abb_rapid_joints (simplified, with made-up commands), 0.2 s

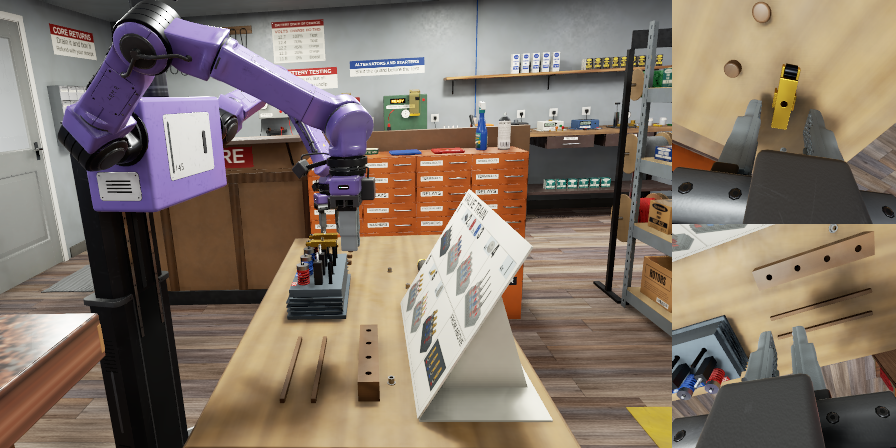R joints 132 22 24 83 -18 -70 37, 579 -245 229, 0 0 -100, 8 -100 0, 18. L joints 153 58 -15 122 -73 -44 -11, 352 409 69, 0 0 -100, -83 -56 0, 42. Torso joints 828. Base. Camera 782 -1055 474, -26 93 -25, 96 26 -5
T_ROB_R: MoveAbsJ [131.6,21.6,23.9,82.6,-18.0,-70.5,36.9], v10, fine, tool0;
T_ROB_R: g_MoveTo 17.6;
T_ROB_L: MoveAbsJ [152.9,58.1,-15.4,122.0,-73.4,-43.7,-11.4], v10, fine, tool0;
T_ROB_L: g_MoveTo 41.8;
Set_torso [827.8];
Set_base [0.0,0.0,0.0];

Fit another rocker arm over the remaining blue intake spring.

T_ROB_L: MoveAbsJ [146.1,59.6,-11.7,119.8,-77.6,-41.7,-9.2], v150, fine, tool0;
